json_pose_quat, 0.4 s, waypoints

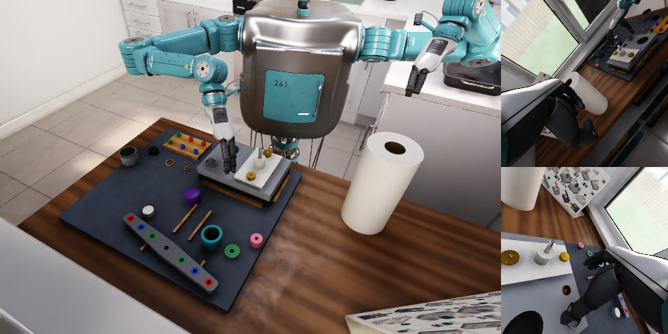R 476 -166 129, 0 0 -100, 93 37 0, 96, tips 15 -10 123, 24 103 125, 7 104 125. L 330 298 280, 0 0 -100, -87 50 1, 12, tips 17 -27 106, 18 -66 108, 7 -43 74. Base. Camera 1066 -28 650, -72 -9 -68, -14 99 2
{"right": {"position": [0.476, -0.166, 0.129], "rotation": [0.000, -0.563, -0.827, 0.002], "gripper": 0.096, "thumb": [0.015, -0.010, 0.123], "index": [0.024, 0.103, 0.125], "middle": [0.007, 0.104, 0.125]}, "left": {"position": [0.330, 0.298, 0.280], "rotation": [0.002, 0.501, -0.866, -0.002], "gripper": 0.012, "thumb": [0.017, -0.027, 0.106], "index": [0.018, -0.066, 0.108], "middle": [0.007, -0.043, 0.074]}, "base": [0.000, 0.000, 0.000]}

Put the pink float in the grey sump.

{"right": {"position": [0.521, -0.139, 0.128], "rotation": [0.000, -0.562, -0.827, 0.003], "gripper": 0.056, "thumb": [0.015, 0.014, 0.124], "index": [0.024, 0.081, 0.126], "middle": [0.007, 0.083, 0.125]}, "left": {"position": [0.330, 0.297, 0.280], "gripper": 0.013, "thumb": [0.017, -0.027, 0.107], "middle": [0.007, -0.044, 0.074]}}
